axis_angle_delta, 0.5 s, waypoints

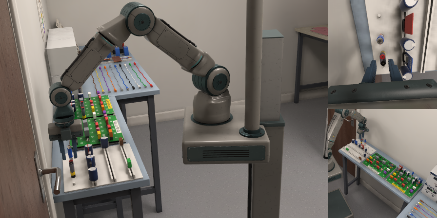R 559 258 94, 1 0 -100, -95 -32 -1, 27. Base. Camera 104 1454 725, 9 -93 -36, -100 -7 -6

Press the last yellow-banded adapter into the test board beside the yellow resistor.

position: -0.1 -0.1 -1.3; rotation: 0.08 -0.06 0.99 1.0
base: 0.0 0.0 0.0
